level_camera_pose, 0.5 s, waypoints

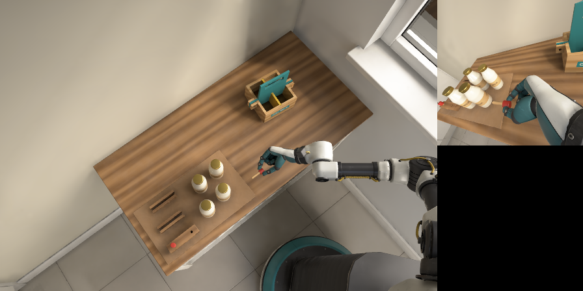R 141 1263 322, -62 55 -57, -57 19 80, 4, tips 15 33 124, 16 60 125, 6 44 68, -10 40 61, -20 38 57. Base. Camera 2170, -2 95 31, 100 2 0
R535816330438555443443519580004t500500500i500500500m500500500r500500500l500500500 B500500500

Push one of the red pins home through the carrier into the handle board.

R541818341423538449469547583000t502516495i503485495m500500501l501500500
